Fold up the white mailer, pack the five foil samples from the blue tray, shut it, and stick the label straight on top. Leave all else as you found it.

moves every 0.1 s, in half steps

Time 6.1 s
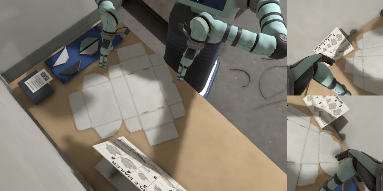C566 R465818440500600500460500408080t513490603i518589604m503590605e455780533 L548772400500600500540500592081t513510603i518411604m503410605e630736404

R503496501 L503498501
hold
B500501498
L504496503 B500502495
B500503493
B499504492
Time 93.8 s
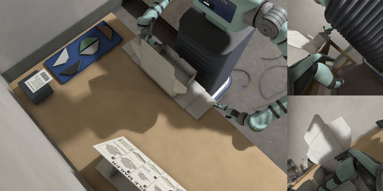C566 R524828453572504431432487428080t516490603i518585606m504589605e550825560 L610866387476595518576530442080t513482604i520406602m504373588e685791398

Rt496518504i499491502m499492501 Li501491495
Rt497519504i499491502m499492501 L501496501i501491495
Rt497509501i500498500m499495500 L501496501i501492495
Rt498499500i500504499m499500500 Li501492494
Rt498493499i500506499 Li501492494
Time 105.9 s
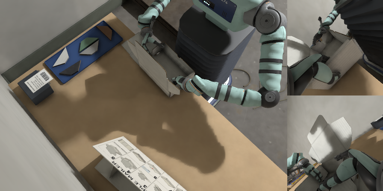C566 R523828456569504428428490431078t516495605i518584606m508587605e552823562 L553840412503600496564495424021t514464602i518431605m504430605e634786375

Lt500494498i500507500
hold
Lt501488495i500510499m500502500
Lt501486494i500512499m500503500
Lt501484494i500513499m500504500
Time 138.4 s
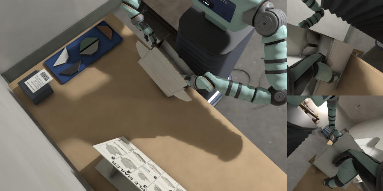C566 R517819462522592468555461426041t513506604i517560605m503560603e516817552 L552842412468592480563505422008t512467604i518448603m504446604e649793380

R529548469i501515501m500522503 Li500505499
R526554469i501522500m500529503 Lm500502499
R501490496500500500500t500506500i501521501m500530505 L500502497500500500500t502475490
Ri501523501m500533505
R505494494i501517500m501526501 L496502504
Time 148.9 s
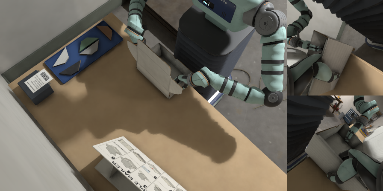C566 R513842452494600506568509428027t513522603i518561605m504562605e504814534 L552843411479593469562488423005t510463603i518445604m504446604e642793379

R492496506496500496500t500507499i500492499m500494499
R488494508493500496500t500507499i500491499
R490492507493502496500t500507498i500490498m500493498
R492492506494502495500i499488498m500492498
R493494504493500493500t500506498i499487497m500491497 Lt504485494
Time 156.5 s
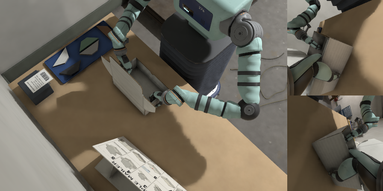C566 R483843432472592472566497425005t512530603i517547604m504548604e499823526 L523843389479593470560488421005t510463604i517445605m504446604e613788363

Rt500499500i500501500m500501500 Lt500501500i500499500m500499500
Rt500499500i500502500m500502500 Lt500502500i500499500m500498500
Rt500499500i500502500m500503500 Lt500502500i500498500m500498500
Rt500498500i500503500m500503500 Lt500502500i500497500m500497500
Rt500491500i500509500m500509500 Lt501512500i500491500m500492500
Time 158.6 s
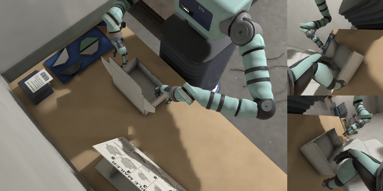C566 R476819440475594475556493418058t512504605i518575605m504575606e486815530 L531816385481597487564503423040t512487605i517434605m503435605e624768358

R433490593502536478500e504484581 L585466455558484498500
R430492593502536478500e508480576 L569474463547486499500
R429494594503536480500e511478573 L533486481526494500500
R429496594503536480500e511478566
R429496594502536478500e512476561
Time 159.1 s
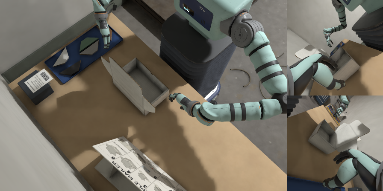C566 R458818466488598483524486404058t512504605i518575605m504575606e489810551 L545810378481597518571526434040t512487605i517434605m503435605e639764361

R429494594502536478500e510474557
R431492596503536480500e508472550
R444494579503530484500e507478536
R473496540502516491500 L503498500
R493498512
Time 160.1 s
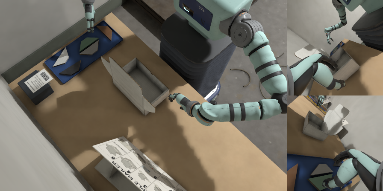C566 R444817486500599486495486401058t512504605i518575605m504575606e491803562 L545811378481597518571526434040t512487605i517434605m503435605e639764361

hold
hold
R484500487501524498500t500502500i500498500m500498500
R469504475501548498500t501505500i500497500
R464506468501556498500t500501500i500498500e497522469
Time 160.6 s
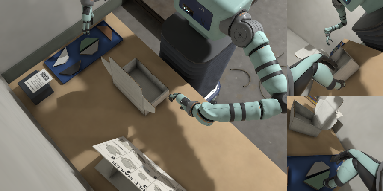C566 R439818483498599487473487405054t513507605i518573605m504573606e491805560 L545810378481597518571526434040t512487605i517434605m503435605e639764361

R462506467501558498500t500506500i500496500m500498499e493524461
R461508469503558497500t500499500i500501500m499500500e490520458
R463506470501558498500i500501500e489518453
R463506470501558498500m500501500e487518446 L502496501
R461506469501558498500e485518439
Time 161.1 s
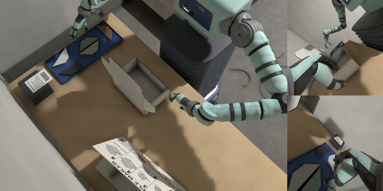C566 R429821475496599491431490428053t513507605i518573605m503573606e488810549 L545810378481597518571526434040t512487605i517434605m503435605e639764361

R462506467501558498500e484516431
R462506467501558498500
R461506469503558500500
R461506469504558498500
R461506469503558497500
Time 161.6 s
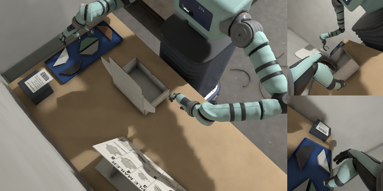C566 R417824466496600496402495480054t513506605i518573605m504573605e483813528 L545810378481597518571526434040t512487605i517434605m503435605e639764361

R464506468501558498500
R464506468503556500500
R461506469503556500500
R461506469503558500500
R464506471503554500500
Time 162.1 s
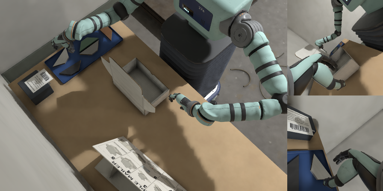C566 R406826457497600500405498533054t513506605i518573605m504573605e480808503 L545810378481597518571526434040t512487605i517434605m503435605e639764361

R478510482503532500500
R494514495502512501500
R500510503
hold
hold
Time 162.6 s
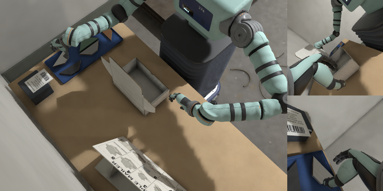C566 R404829455497600501409497542054t513506605i518573605m504573605e479805496 L545810378481597518571526434040t512487605i517434605m503435605e639764361

hold
R498528499
R495558496
R496558499e495500509
R499544502e495500509
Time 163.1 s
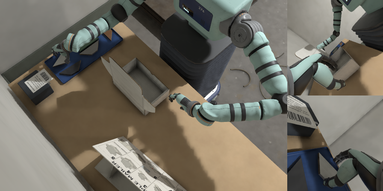C566 R403840455497600502409497542054t513506605i518573605m504573605e478805498 L545810378481597518571526434040t512487605i517434605m503435605e639764361

R502530504e499500504
R503520503
R502508501
L502498501
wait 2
Rt500503500i500498500m500497500
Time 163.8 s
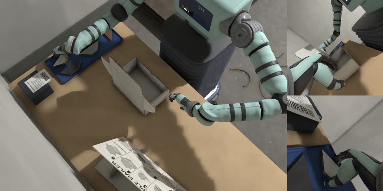C566 R403844455497600501409497542054t513506605i518573605m504573605e479805498 L545810378481597518571526434040t512487605i517434605m503435605e639764361

Rt500505500i500495500m500495500
hold
Rt500505500i500495500m500495500
Rt500504500i500495500m500495500
Rt500504500i500495500m500495500
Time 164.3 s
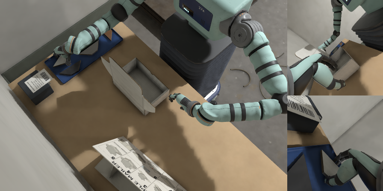C566 R403844455497600501409497542043t513511605i518567605m504567605e479805498 L545810378481597518571526434040t512487605i517434605m503435605e639764361

Rt500501500i500499500m499500500
Rt500506499i500497499m500499499
Rt501512498i500494499m500498499
Rt501513498i500493499m500496499
Rt501513498i500492499m500495499
Ri499491499m500494499
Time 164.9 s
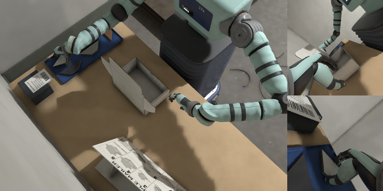C566 R403844455497600501409497542040t513513604i518566605m503566605e479805498 L545810378481597518571526434040t512487605i517434605m503435605e639764361

hold
hold
R503470503498498499500
R509444502498492499500
R533446504500472500500
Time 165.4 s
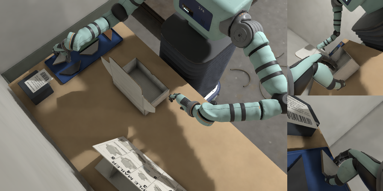C566 R405837454498600500407498536040t513513604i517565605m503566605e479806499 L545810378481597518571526434040t512487605i517434605m503435605e639764361

R556460507502452501500
R566472507500444500500e521536566
R569480507500440500500e516528569
R569482507501440498500e515520568
R569484504501440498500
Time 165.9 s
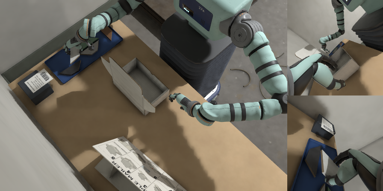C566 R423831456496600500401496483040t513513604i517565605m503566605e485815516 L545810378481597518571526434040t512487605i517434605m503435605e639764361

R569482504500438497500
R570482505500438497500t499513498i500492499m500496499
R569482507500440497500
R569482507500440497500
R570482505500438497500
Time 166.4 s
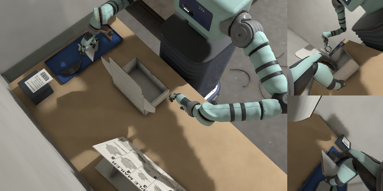C566 R442826456497600498426497432040t512513604i517565605m503566605e487815532 L545810378481597518571526434040t512487605i517434605m503435605e639764361

R570482505500438497500
R569482504498438499500
R569482504498440499500
R572482504501440498500
R575480496501440498500t502512498m500495499
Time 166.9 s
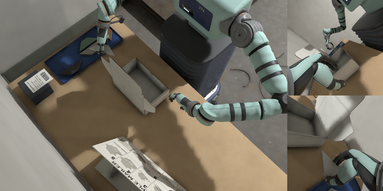C566 R461822457498600497475497403040t511513604i517565605m503566605e486811543 L545810378481597518571526434040t512487605i517434605m503435605e639764361

R583484470500450497500e485496480
R589488441500464497500e488508444
R588494419500480497500e490514420
R584496408e497516405
R582496404e504516396
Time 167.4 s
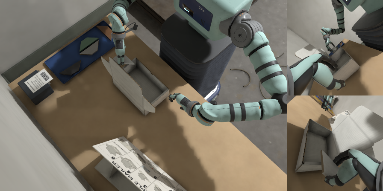C566 R484820437499600497497497400040t512513604i517565605m503566605e483813528 L545810378481597518571526434040t512487605i517434605m503435605e639764361

R582496404e515512392
R581498406e524510394
R578506409e532508403
R562542429e542516441
R540578453
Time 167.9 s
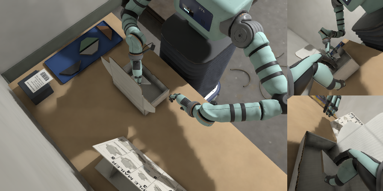C566 R502827414500600498497498400040t513513604i517565605m503566605e490816503 L545810378481597518571526434040t512487605i517434605m503435605e639764361

R519592479
R505586497
R500562503
R500538503
R500516503
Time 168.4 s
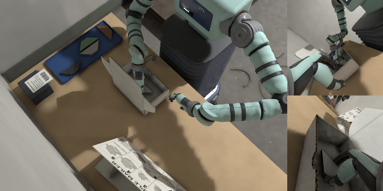C566 R504844412500600497497497400040t513513604i517565605m503566605e496821507 L545810378481597518571526434040t512487605i517434605m503435605e639764361

R500504503
hold
hold
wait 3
R499496502
hold
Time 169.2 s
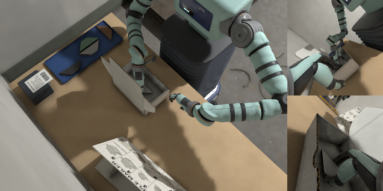C566 R504844412500600497497497400040t513513604i517565605m503566605e496821507 L545810378481597518571526434040t512487605i517434605m503435605e639764361

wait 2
R500498503t500506500i500496500m500498500
Rt500501500i500499500m500499500
Rt500499500i500501500m500501500
Rt500499500i500502500m500502500
Rt500498500i500502500m500503500
Rt500497500i500503500m500503500
Rt500495500i500505500m500505500
Ri500505500
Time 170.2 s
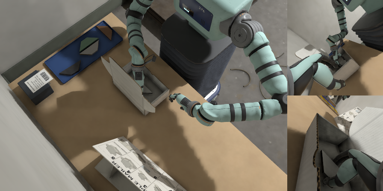C566 R504844412500600497497497400049t512508604i518570605m503570605e496821507 L545810378481597518571526434040t512487605i517434605m503435605e639764361

hold
hold
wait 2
R500468503
R500416503
R492388514
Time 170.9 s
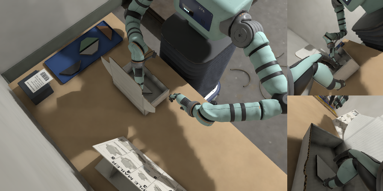C566 R504833413500600497497497400055t512505604i518573605m503573605e494819505 L545810378481597518571526434040t512487605i517434605m503435605e639764361

R476392532
R455420556
R435460581e463486562
R423486599e473492591
R419494604e479488603
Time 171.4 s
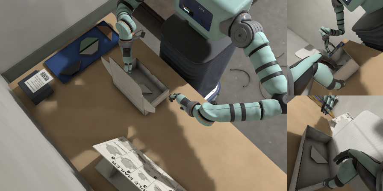C566 R488819432500600496497496400055t512505604i518573605m503573605e485815516 L545810378481597518571526434040t512487605i517434605m503435605e639764361

R419498601e484482603
R420498600e491478601
R423500602503506500500e502478599
R428502606503516500500e519482598
R437508611502532501500e539490595
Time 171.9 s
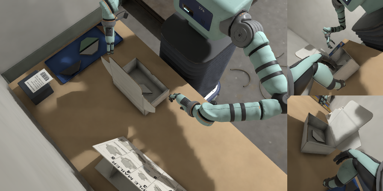C566 R468820460500600497489497401055t512505604i518573605m503573605e485810544 L545810378481597518571526434040t512487605i517434605m503435605e639764361

R448514612502548501500e557500589
R457516611502558501500e570504579
R459518608502562501500e577506567
R460520607502564501500e578506553
R462520608502564501500e576506543
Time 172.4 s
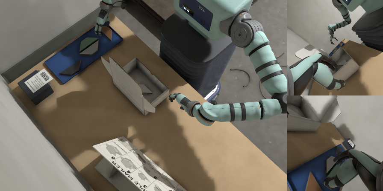C566 R456825489498600497438497421055t512505604i518573605m503573605e505811564 L545810378481597518571526434040t512487605i517434605m503435605e639764361

R469520586502550501500e560506525
R486522543e536508506
R497516513502506501500e515508497
R500506503e504504495
hold
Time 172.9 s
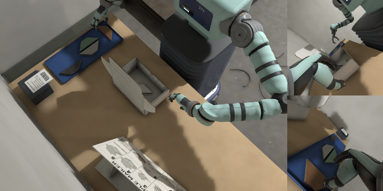C566 R453829497498600498426497432055t512505604i518573605m503573605e514813567 L545810378481597518571526434040t512487605i517434605m503435605e639764361

R502498501
hold
R504510498493500505500
R509530495485500516500
R510540498483500517500
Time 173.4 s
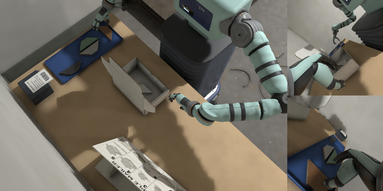C566 R454834496491599491427487433055t512505604i518573605m503573605e521816566 L545810378481597518571526434040t512487605i517434605m503435605e639764361

R506540499491500511500
R502534501
R502526501
R502516501
hold
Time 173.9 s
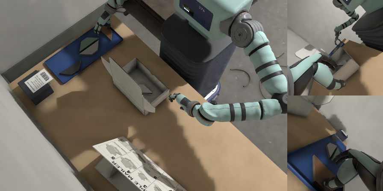C566 R454841496488599489427484433054t512506604i518573605m503573605e529818564 L545810378481597518571526434040t512487605i517434605m503435605e639764361

R496502499
R486502492t501499500
R483502486
R481502485t501502501
R484500487t501504501e491510482
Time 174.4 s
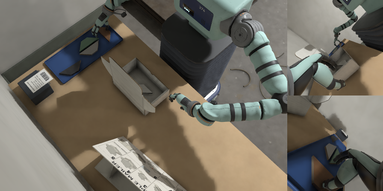C566 R451841493488599489427484433059t513501604i518573605m503573605e525819562 L545810378481597518571526434040t512487605i517434605m503435605e639764361

Rt501505501
R497492500t501506501
R500478503t500506500
R506474512504500495500t500502500
R515486530515500484500t499499500
